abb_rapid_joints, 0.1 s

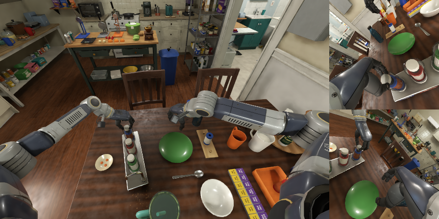R joints 44 82 -92 105 60 -59 37, 501 -88 288, 0 0 -100, 87 50 0, 56, tips 15 11 125, 24 82 126, 6 83 126, -10 40 66, -22 39 60. L joints 41 70 -89 59 106 -60 -65, 577 186 176, 0 0 -100, -31 95 0, 23, tips 13 -27 124, 24 -64 125, 5 -66 125, -10 -41 56, -22 -42 51. Torso joints 664. Base. Camera 115 -5 777, 70 -5 -71, -7 -100 0
T_ROB_R: MoveAbsJ [44.0,82.1,-92.3,105.2,60.1,-58.8,37.4], vmax, fine, tool0;
T_ROB_R: g_MoveTo 56.3;
T_ROB_R: Set_thumb [15.0,11.2,124.6];
T_ROB_R: Set_index [23.6,82.0,125.7];
T_ROB_R: Set_middle [6.4,82.8,125.7];
T_ROB_R: Set_ring [-10.0,40.1,65.8];
T_ROB_R: Set_little [-21.6,39.4,59.6];
T_ROB_L: MoveAbsJ [41.5,69.6,-89.3,58.7,105.8,-60.3,-65.4], vmax, fine, tool0;
T_ROB_L: g_MoveTo 23.4;
T_ROB_L: Set_thumb [12.7,-26.7,123.9];
T_ROB_L: Set_index [24.0,-63.9,125.0];
T_ROB_L: Set_middle [4.6,-66.3,124.8];
T_ROB_L: Set_ring [-9.6,-41.4,56.4];
T_ROB_L: Set_little [-21.9,-41.9,51.1];
Set_torso [663.9];
Set_base [0.0,0.0,0.0];

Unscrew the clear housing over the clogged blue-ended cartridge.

T_ROB_R: MoveAbsJ [44.1,82.1,-92.3,105.4,60.0,-58.9,37.5], vmax, fine, tool0;
T_ROB_R: g_MoveTo 56.1;
T_ROB_R: Set_thumb [15.1,10.7,124.7];
T_ROB_R: Set_index [23.6,81.9,125.7];
T_ROB_R: Set_ring [-10.1,40.0,65.8];
T_ROB_R: Set_little [-21.4,39.4,59.7];
T_ROB_L: MoveAbsJ [41.6,69.7,-89.3,58.9,105.7,-60.2,-64.9], vmax, fine, tool0;
T_ROB_L: g_MoveTo 8.4;
T_ROB_L: Set_thumb [23.6,-65.6,106.0];
T_ROB_L: Set_index [21.1,-46.8,118.7];
T_ROB_L: Set_middle [5.1,-46.4,115.9];
T_ROB_L: Set_ring [-10.1,-42.2,56.1];
T_ROB_L: Set_little [-21.6,-41.9,51.0];
Set_base [0.3,0.0,0.0];
